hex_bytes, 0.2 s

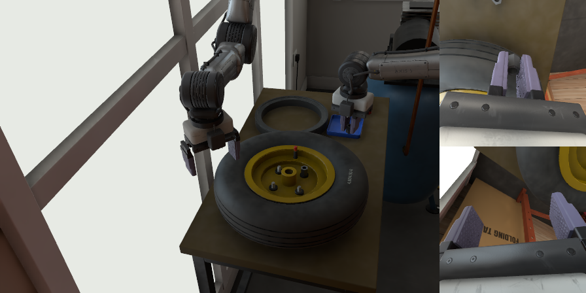R -72 572 742, 0 100 0, 90 0 43, 94. L 298 685 992, 0 100 0, 80 0 -60, 16. Camera 837, -6 59 81, 100 10 0

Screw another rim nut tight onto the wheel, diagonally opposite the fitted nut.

80080080080080080000A5DA72479D7FE800366FF6
